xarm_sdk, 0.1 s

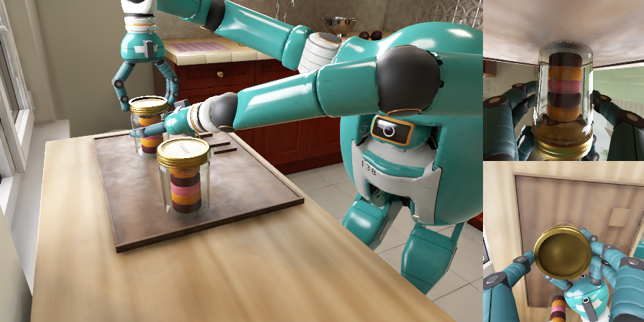R 469 -431 133, 0 0 -100, -98 22 0, 82, tips 0 -51 145, 12 48 146, -12 48 146. L 468 -426 74, 16 -93 -34, 98 17 0, 75, tips 0 47 145, 12 -45 146, -12 -46 147. Base. Camera 857 243 363, -64 -63 -45, -71 71 2
right.set_servo_cartesian([469.1, -430.8, 133.3, -179.8, 0.0, -102.6])
right.set_gripper_position(550)
right.move_thumb(0.0, -51.0, 145.1)
right.move_index(11.5, 47.5, 146.4)
right.move_middle(-11.5, 47.9, 146.3)
left.set_servo_cartesian([468.4, -425.9, 73.9, 179.8, 70.1, 99.9])
left.set_gripper_position(508)
left.move_thumb(0.0, 47.4, 145.4)
left.move_index(11.5, -44.7, 146.4)
left.move_middle(-11.5, -45.6, 146.6)
base.move(0.0, 0.0, 0.0)

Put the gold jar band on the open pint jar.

right.set_servo_cartesian([469.1, -430.8, 132.3, -179.8, 0.0, -128.6])
right.set_gripper_position(451)
right.move_thumb(0.0, -46.8, 145.3)
right.move_index(11.5, 44.1, 146.5)
right.move_middle(-11.5, 43.5, 146.4)
left.set_servo_cartesian([468.5, -425.8, 74.1, 179.8, 70.1, 100.0])
left.set_gripper_position(410)
left.move_thumb(0.0, 18.8, 141.3)
left.move_index(11.5, -21.1, 143.4)
left.move_middle(-11.5, -22.7, 143.6)
base.move(0.0, 0.1, 0.0)
